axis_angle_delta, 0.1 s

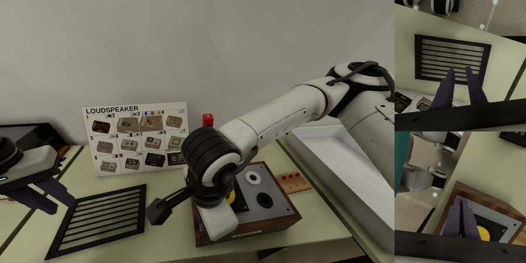R 262 -57 914, 0 -1 -100, 97 22 -1, 5. L 360 298 950, 0 0 -100, -33 95 0, 24. Base. Camera 154 -17 1307, 76 -15 -63, -19 -98 0

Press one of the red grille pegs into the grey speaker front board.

right position: 0.1 0.1 -0.1; gripper: 1.5
left position: 0.0 0.0 -0.1
base: 0.0 0.0 0.0
